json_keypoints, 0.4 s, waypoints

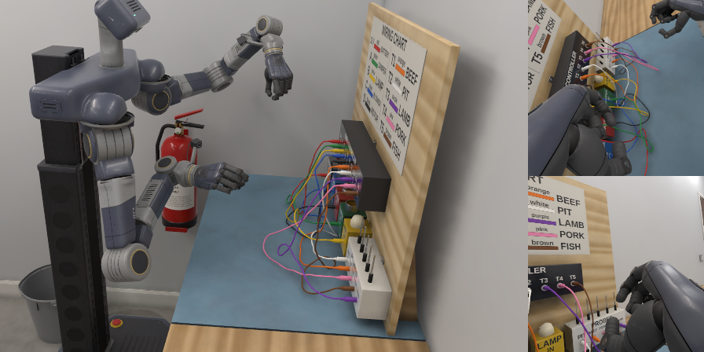R 425 -136 219, 93 0 -36, 26 -69 67, 11, tips 18 28 107, 18 66 108, 6 44 74, -10 40 66, -21 39 59. L 474 213 360, -2 3 -100, -39 92 3, 10, tips 18 -29 106, 18 -65 108, 6 -43 74, -10 -40 66, -21 -39 60. Base. Camera 478 -1325 786, -1 91 -41, 100 4 7
{"right": {"points": [313.5, -137.0, 262.1, 421.4, -125.6, 208.4, 429.6, -147.4, 229.5], "thumb": [17.8, 28.3, 106.5], "index": [17.5, 65.6, 107.9], "middle": [6.3, 43.8, 74.1], "ring": [-9.8, 40.1, 65.7], "little": [-21.4, 38.8, 59.3]}, "left": {"points": [476.2, 209.3, 480.0, 468.5, 226.4, 360.5, 480.2, 198.9, 359.6], "thumb": [17.7, -29.2, 106.4], "index": [18.0, -64.7, 107.5], "middle": [6.3, -43.4, 74.0], "ring": [-9.9, -40.0, 66.0], "little": [-21.1, -39.2, 59.7]}, "base": [0.0, 0.0, 0.000]}

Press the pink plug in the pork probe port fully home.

{"right": {"points": [365.8, -230.1, 216.4, 474.7, -231.8, 163.8, 479.1, -256.4, 182.9], "thumb": [17.8, 28.1, 106.5], "index": [17.5, 65.7, 107.8], "middle": [6.3, 43.8, 74.0], "ring": [-9.9, 40.0, 65.7], "little": [-20.9, 38.9, 58.9]}, "left": {"points": [476.0, 207.7, 480.3, 468.3, 225.2, 360.8, 480.1, 197.3, 359.8], "thumb": [17.7, -28.6, 106.4], "index": [18.0, -64.7, 107.4], "middle": [6.3, -43.2, 74.2], "ring": [-10.0, -39.9, 65.9], "little": [-20.8, -39.3, 59.7]}, "base": [0.2, 0.0, 0.000]}
